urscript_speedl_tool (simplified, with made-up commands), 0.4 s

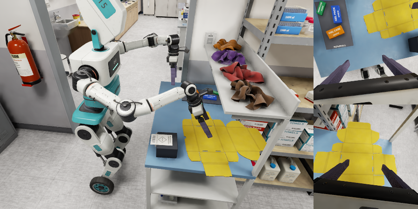R 289 662 732, 50 86 -5, -11 0 -99, 128. L 132 591 1119, 8 99 -12, -17 -10 -98, 128. Base. Camera 1621, 1 58 81, 100 -2 0

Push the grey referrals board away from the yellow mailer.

right: speedl(in_tool([0.000, 0.000, 0.000, 0.00, 0.00, 0.00]), a=5)
right: rq_move(0)
left: speedl(in_tool([0.166, -0.226, 0.189, 0.08, 0.26, 0.01]), a=5)
left: rq_move(0)
set_base([0.000, 0.000, 0.000])
